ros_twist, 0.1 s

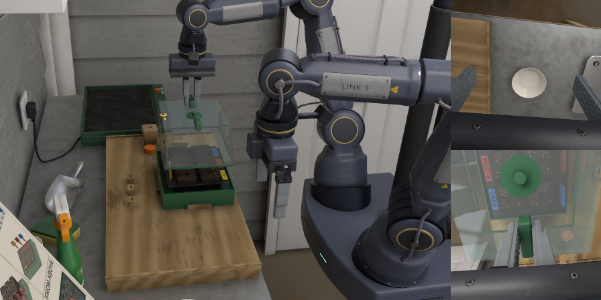R 443 -283 253, 0 0 -100, 100 -2 0, 13. L 376 215 289, 0 0 -100, 0 100 0, 110. Camera 640 1012 822, -19 -86 -48, -98 20 4

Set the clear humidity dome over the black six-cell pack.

right_twist: {linear: {x: 0.000, y: 0.005, z: -0.101}, angular: {x: 0.00, y: 0.00, z: 0.00}}
right_gripper: {position: 0.000}
left_twist: {linear: {x: 0.000, y: 0.000, z: 0.000}, angular: {x: 0.00, y: 0.00, z: 0.00}}
left_gripper: {position: 0.110}
